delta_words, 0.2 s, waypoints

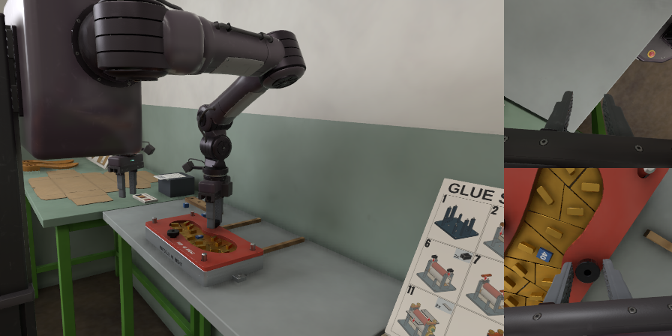R -92 334 951, 0 100 0, 32 0 95, 38. L -390 307 1127, 1 100 0, -38 1 -92, 38. Base. Camera 399, 1 19 98, 100 -3 0

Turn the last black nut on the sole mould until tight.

R right 0 ccw 28 L right 0 B500500500
